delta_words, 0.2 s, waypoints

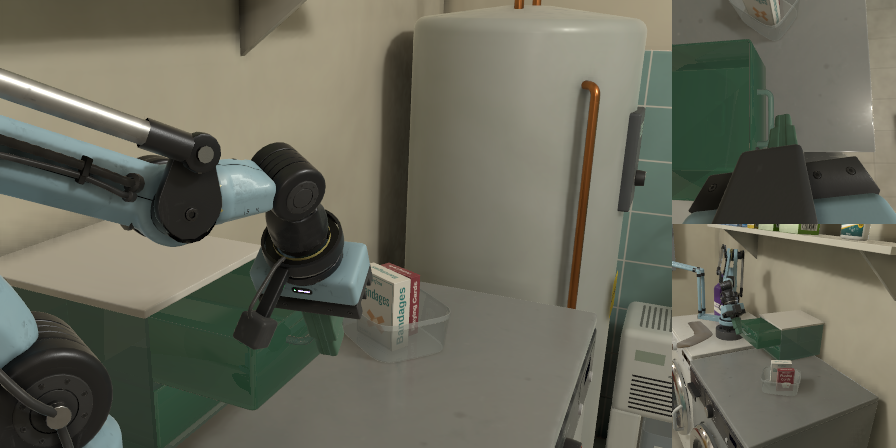R -3 313 644, 16 86 49, 95 0 -31, 0. Camera 451, 0 29 96, 100 -1 0

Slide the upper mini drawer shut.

R left 28 away 14 tipaway 0 open 2
